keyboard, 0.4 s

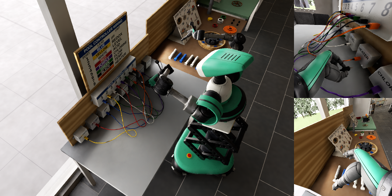R 309 1089 1469, -60 71 36, 52 0 85, 96, tips 15 -12 123, 21 106 124, 4 106 125, -13 107 122, -28 104 102. L -15 1291 1139, -58 74 33, 50 1 87, 3, tips 16 -33 124, 16 -58 125, 7 -44 65, -10 -42 57, -22 -42 52. Base. Camera 1353, 0 79 61, 100 0 0

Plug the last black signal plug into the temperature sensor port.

L> r9 x3
